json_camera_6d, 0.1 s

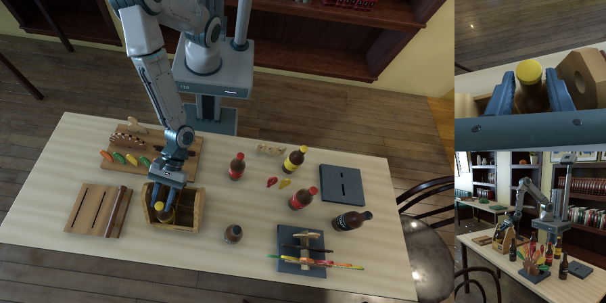R -204 164 691, -28 95 11, -95 -29 7, 35. Base. Camera 887, 7 -45 -89
{"arm": {"position": [-0.204, 0.164, 0.691], "rotation": [-0.103, 0.084, -0.991, -0.953, -0.293, 0.074], "gripper": 0.035}, "base": [0.000, 0.000, 0.000]}

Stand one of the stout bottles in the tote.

{"arm": {"position": [-0.193, 0.127, 0.675], "rotation": [-0.103, 0.084, -0.991, -0.953, -0.293, 0.074], "gripper": 0.035}, "base": [0.000, 0.000, 0.000]}
